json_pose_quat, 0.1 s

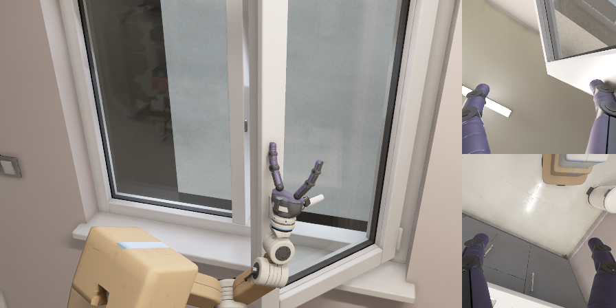R 358 -281 1360, 0 0 -100, 0 100 0, 126, tips 0 -74 146, 0 74 147. L 414 321 1743, 20 23 95, -53 84 -9, 126, tips 0 75 146, 0 -74 147. Camera 143 -685 2342, 10 86 -50, 99 -13 -3
{"right": {"position": [0.358, -0.281, 1.360], "rotation": [0.001, 0.000, -1.000, -0.001], "gripper": 0.126, "thumb": [0.000, -0.074, 0.146], "index": [0.000, 0.074, 0.147]}, "left": {"position": [0.414, 0.321, 1.743], "rotation": [0.951, -0.086, 0.128, 0.268], "gripper": 0.126, "thumb": [0.000, 0.075, 0.146], "index": [0.000, -0.074, 0.147]}}

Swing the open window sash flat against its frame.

{"right": {"rotation": [0.001, 0.000, -1.000, 0.000]}, "left": {"position": [0.399, 0.370, 1.745], "rotation": [0.942, -0.108, 0.128, 0.290], "thumb": [0.000, 0.076, 0.145]}}
